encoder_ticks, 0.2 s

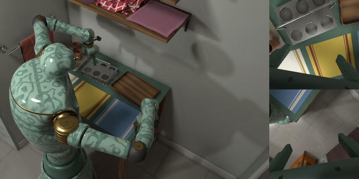R joints 91 43 -96 102 116 -99 0, 468 -201 217, 0 1 -100, 100 0 0, 110. L joints 52 95 -59 123 109 -88 62, 338 445 226, 8 1 -100, 10 -99 0, 110. Torso joints 383. Base. Camera 23 -884 1455, 30 59 -75, 92 -37 8
3087,2537,959,3212,3368,922,2048,110,2641,3127,1372,3444,3289,1044,2750,110,383,0,0,2048

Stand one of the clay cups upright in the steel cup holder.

3131,2546,960,3234,3408,896,2070,110,2650,3150,1413,3461,3337,1010,2758,110,361,0,0,2048
